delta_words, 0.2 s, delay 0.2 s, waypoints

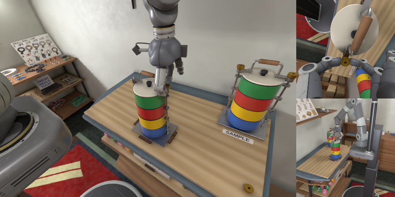R 32 289 415, 0 100 0, 36 0 93, 19, tips 0 -23 157, 30 118 162, 0 19 158, -30 117 164. Base. Camera 582, -7 62 78, 99 11 0

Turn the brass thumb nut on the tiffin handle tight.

R cw 48 close 15t500507497i500488508m500490496r500491506 B500500500
